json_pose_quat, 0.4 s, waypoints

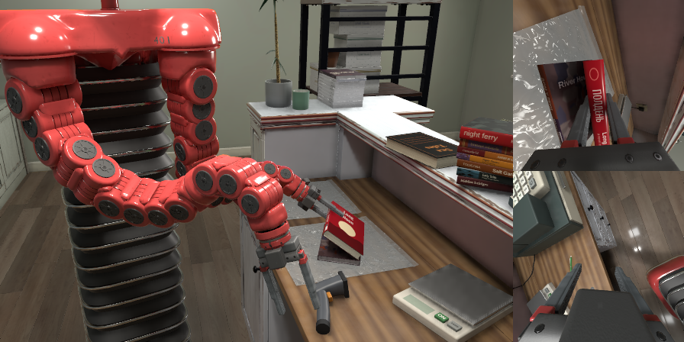R 591 217 210, 34 18 -92, -62 -70 -37, 64. L 125 669 90, 54 64 -54, 35 41 84, 25. Camera 1202 -182 778, -83 42 -36, 45 89 0
{"right": {"position": [0.591, 0.217, 0.210], "rotation": [0.151, -0.912, 0.359, -0.129], "gripper": 0.064}, "left": {"position": [0.125, 0.669, 0.090], "rotation": [0.162, 0.304, 0.823, 0.451], "gripper": 0.025}}

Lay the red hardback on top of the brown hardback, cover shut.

{"left": {"position": [0.125, 0.668, 0.089], "rotation": [0.162, 0.303, 0.824, 0.450], "gripper": 0.065}}
